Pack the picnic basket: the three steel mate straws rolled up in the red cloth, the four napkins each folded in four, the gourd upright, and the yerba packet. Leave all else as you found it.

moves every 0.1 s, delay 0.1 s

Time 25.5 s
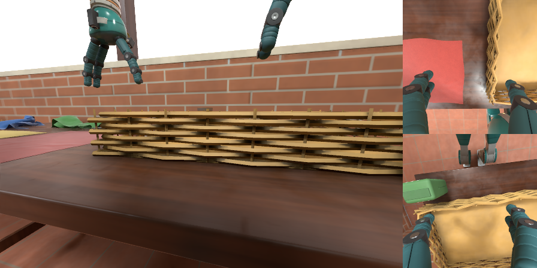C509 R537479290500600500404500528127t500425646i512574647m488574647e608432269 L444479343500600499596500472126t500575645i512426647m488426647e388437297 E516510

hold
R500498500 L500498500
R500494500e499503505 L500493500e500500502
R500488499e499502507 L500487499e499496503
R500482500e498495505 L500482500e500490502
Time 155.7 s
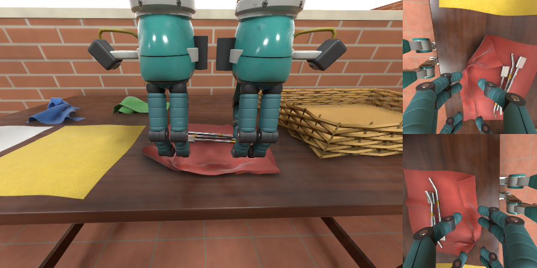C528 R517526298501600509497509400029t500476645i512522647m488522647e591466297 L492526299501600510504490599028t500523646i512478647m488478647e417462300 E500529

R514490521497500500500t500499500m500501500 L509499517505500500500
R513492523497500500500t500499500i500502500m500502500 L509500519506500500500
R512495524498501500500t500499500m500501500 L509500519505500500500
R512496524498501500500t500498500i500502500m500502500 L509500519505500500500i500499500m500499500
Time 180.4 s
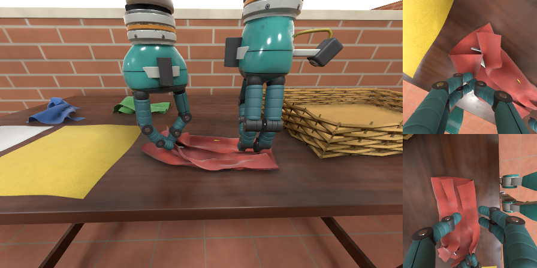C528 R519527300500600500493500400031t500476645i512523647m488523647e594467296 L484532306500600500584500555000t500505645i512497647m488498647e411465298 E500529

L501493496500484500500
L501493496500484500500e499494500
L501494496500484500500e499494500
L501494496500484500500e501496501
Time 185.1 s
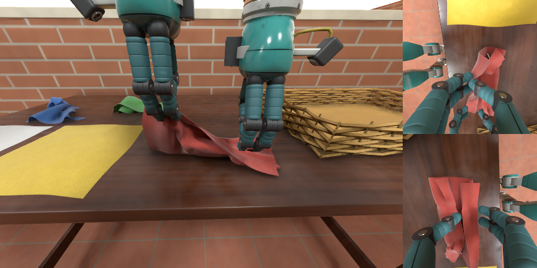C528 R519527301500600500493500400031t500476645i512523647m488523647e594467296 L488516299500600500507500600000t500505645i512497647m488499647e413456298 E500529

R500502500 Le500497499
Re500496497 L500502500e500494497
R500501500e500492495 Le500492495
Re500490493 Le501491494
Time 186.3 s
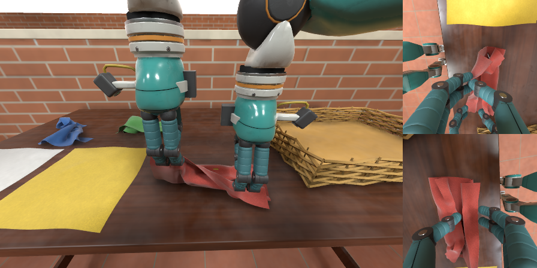C528 R519547299501600500493500400031t500476645i512523647m488523647e592476285 L488536298500600500507500600000t500505645i512497647m488499647e415465288 E500529

L500500500
hold
hold
hold
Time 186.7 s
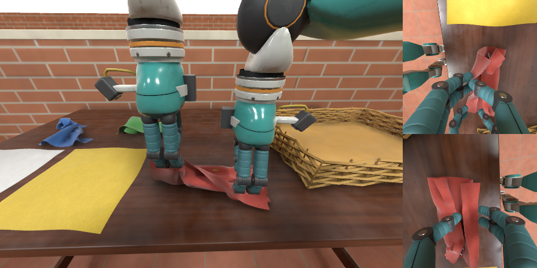C528 R519548299500600500493500400031t500476645i512523647m488523647e591476284 L488537298500600500507500600000t500505645i512497647m488499647e415465287 E500529

hold
hold
R500499498503501501500
R500499495507501503500
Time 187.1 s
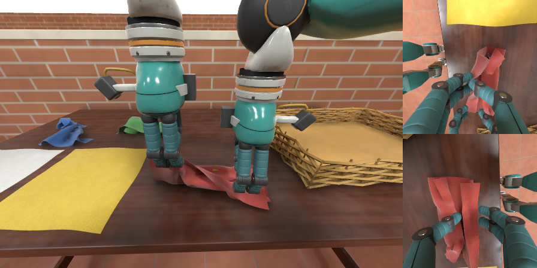C528 R519548299500600501492501400031t500476645i512523647m488523647e591476284 L488537298500600500507500600000t500505645i512497647m488499647e415465287 E500529

R500500492510501504500
R500501491513502505500
R499501492514502506500
R499501493514502506500
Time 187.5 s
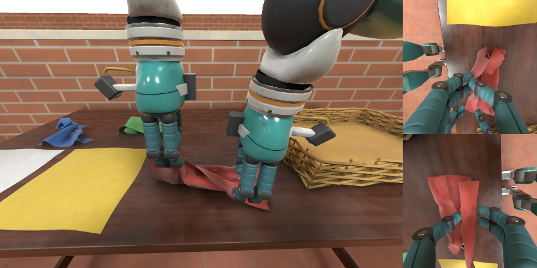C528 R519548296494598518489517402031t500476645i512523647m488523647e596476282 L488536298500600500507500600000t500505645i512497647m488499647e415465287 E500529

R498501494514502506500
R498502495515502506500
R498502496515502506500
R498502496514502505500m500501500
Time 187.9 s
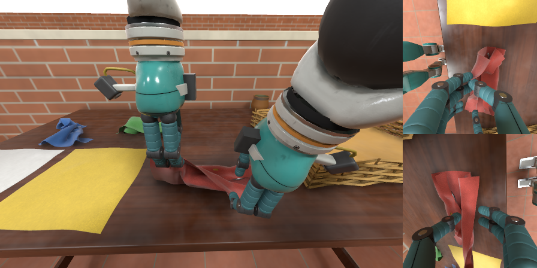C528 R518548294486591539484537408031t500476645i512523647m488523647e599481280 L488536298500600500507500600000t500505645i512497647m488499647e415465287 E500529

R498503497514502505500
R498503498514502506500
R498503499515502506500
R498504499515502506500
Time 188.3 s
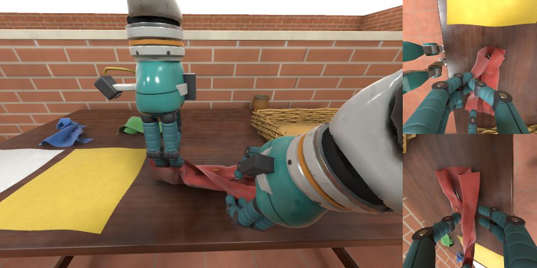C528 R517549293480579558477553419031t500476645i512523647m488524647e600489277 L488536298500600500507500600000t500505645i512498647m488499647e415465287 E500529

R497505500513502505500
R497505502511502504500
R497508505507501502500
R498510508
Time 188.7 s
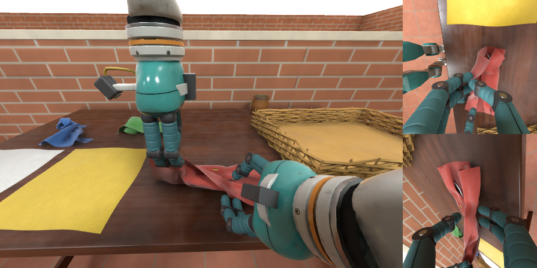C528 R516551293477566571471565430031t500476645i512523647m488524647e600499273 L488536298500600500507500600000t500505645i512498647m488499647e415465287 E500529

R498509508
R499506506
R499503503
hold
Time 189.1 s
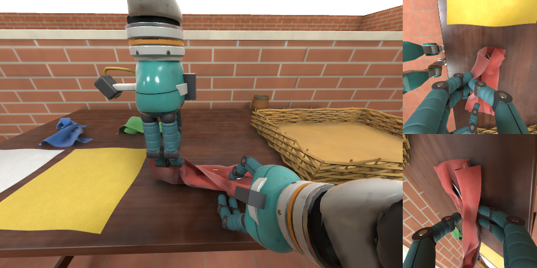C528 R515555297477565572471566431031t500476645i512523647m488524647e599500273 L488536298500600500507500600000t500505645i512498647m488499647e415465287 E500529

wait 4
R500500501t500503500i500496500m500497500
R500500502t500502500i500498500m500498500
R500500502t500506499i500495499m500495499
R500499502t500504500i500495500m500495500
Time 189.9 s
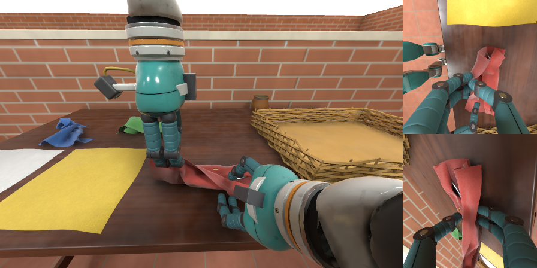C528 R515555297477565572471566431027t500478645i512521647m488522647e599500273 L488536298500600500507500600000t500505645i512498647m488499647e415465287 E500529

R500499503t500504500i500495500
Rt500503500i500496500m500496500
R500500501t500504500i500495500m500495500
Ri500495500m500495500
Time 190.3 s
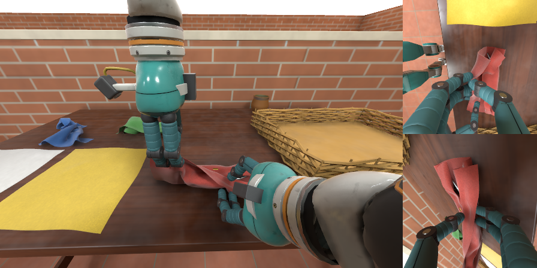C528 R515555298477565572471566431018t500482645i512516647m488517646e599500273 L488536298500600500507500600000t500505645i512498647m488499647e415465287 E500529

Rt500504500i500495500m500496500
Rt500504501i500495500m500495500
Rt500504501i500495500m500495500
Rt500504500i500495500m500495500
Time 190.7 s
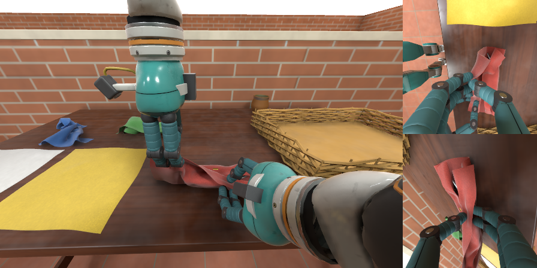C528 R515555298477565572471566431008t500487645i512510647m488512646e599500273 L488536298500600500507500600000t500505645i512498647m488499647e415465287 E500529

Rt500505500i500495500m500495500
Rt500505500i500495500m500495500
Rt500505500i500495500m500495500
Rt500506500i500495500m500494500
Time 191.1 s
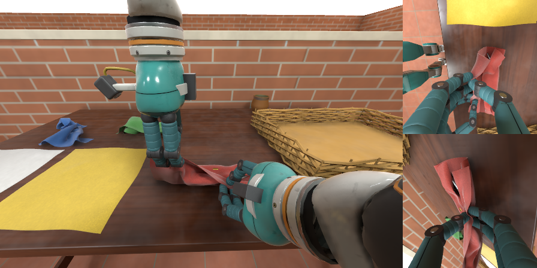C528 R515555298477565572471566431000t500492646i512505647m488507647e599500273 L488536298500600500507500600000t500505645i512498647m488499647e415465287 E500529

Rt500505499i500497499m500496499
Rt500509496i500492497m500493497
Rt500514493i500488494m500489495
Rt500517491i500485493m500486493
hold
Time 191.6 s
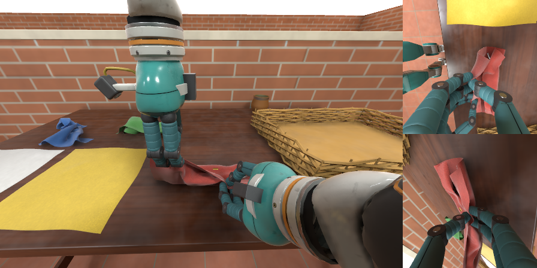C528 R515555298477565572471566431000t500493647i512504648m488505648e599500273 L488536298500600500507500600000t500505645i512498647m488499647e415465287 E500529

hold
Rt500516492
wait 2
R501498501497499499500
R501495501494498497500
R501492501491498495500
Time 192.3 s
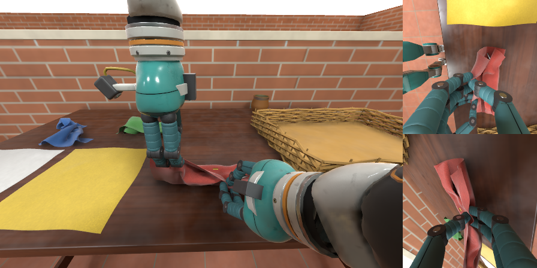C528 R515554298477568570472564429000t500493647i512504648m488505648e600499274 L488536298500600500507500600000t500505645i512498647m488499647e415465287 E500529

R501492501489497493500
R501490501488496493500
R501489500487496493500
R501489501487498493500
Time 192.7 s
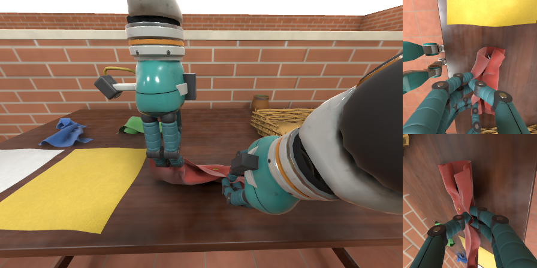C528 R516551298481580556482554418000t500493647i512504648m488505648e599489278 L488536298500600500507500600000t500505645i512498647m488499647e415465287 E500529

R502489501487499493500
R501489501486499494500
R501489501486499495500
R501489500486500495500
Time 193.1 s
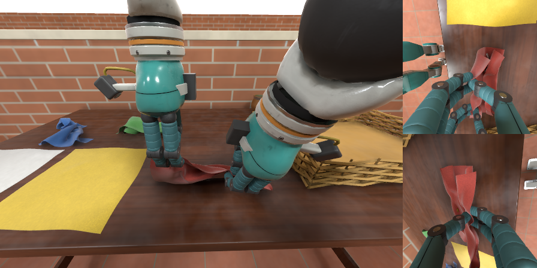C528 R516546298488591539489537408000t500493647i512504648m488505648e597479281 L488536298500600500507500600000t500505645i512498647m488499647e415465287 E500529

R501489500486500494500
R501489500486499494500
R501489500486500495500e491485505
R501491500489500496500
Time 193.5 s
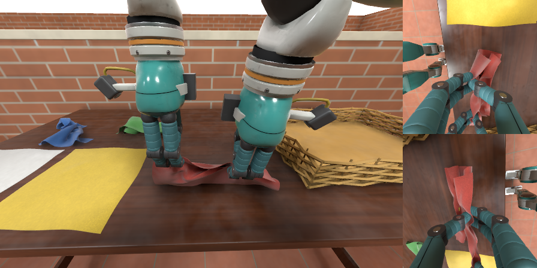C528 R517541298496598518492518402000t500493647i512504648m488505648e594472284 L488536298500600500507500600000t500505645i512498647m488499647e415465287 E500529

R501493500492500497500
hold
hold
R500500500
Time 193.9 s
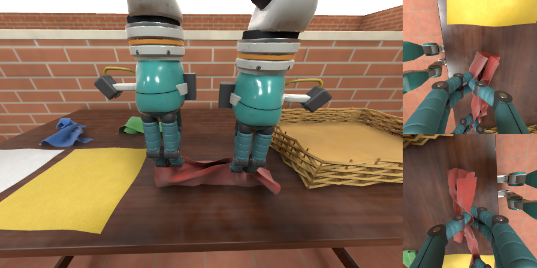C528 R517539298500600509492509401000t500493647i512504648m488505648e591468285 L488536298500600500507500600000t500505645i512498647m488499647e415465287 E500529

hold
hold
hold
hold
R500500503499500500500 L500500503
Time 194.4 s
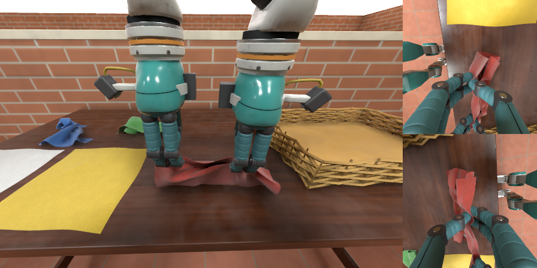C528 R517539298500600509492509401000t500493647i512504648m488505648e591468285 L488536298500600500507500600000t500505645i512498647m488499647e415465287 E500529

R501500506497500500500 L501500506499500500500
R501500509496500500500 L502500510498500500500
R502500512496499500500 L502500513498500500500
R502500513495499500500 L501500514498500500500
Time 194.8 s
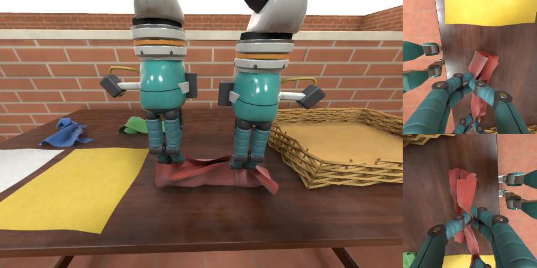C528 R518539300500600505492505400000t500493647i512504648m488505648e591469285 L488536300500600499507501600000t500505645i512498647m488499647e416465288 E500529

R501500513495500500500 L501501514498500500500
R501501513495500500500 L502501514498500500500
R501501512495500500500 L502501514498500500500
R501501512496500500500 L502500514497500500500
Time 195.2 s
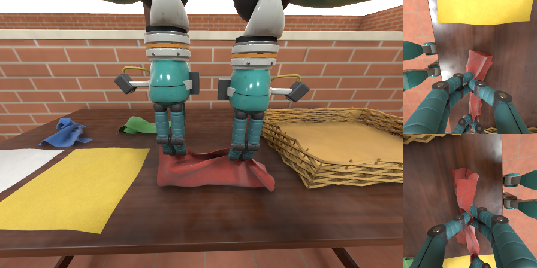C528 R518539306500600497493497400000t500493647i512504648m488505648e589469286 L489537306500600495507505600000t500505645i512498647m488499647e418466288 E500529

R502501512496500500500 L501501514497500500500
R502503512497500500500 L501503514498500500500
R501504512497500500500 L501504513497500500500
R501505510497500500500 L501505512497500500500
